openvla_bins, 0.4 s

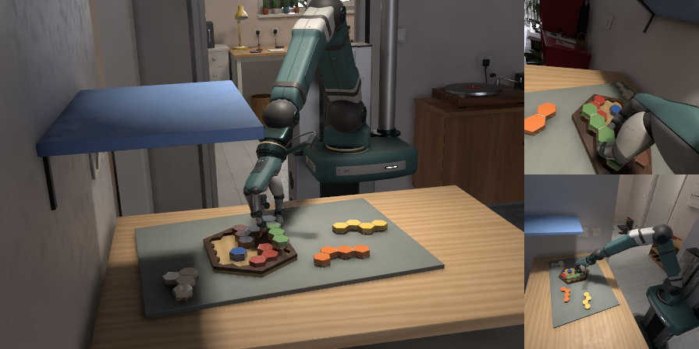R 19 101 1196, 24 97 10, -71 24 -66, 14, tips 15 25 124, 15 65 125, 7 45 63. Base. Camera 531, -4 -95 -31

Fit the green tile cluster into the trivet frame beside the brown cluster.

127 130 127 126 125 130 0 128 128 128 128 128 128 128 128 128 128 128 128
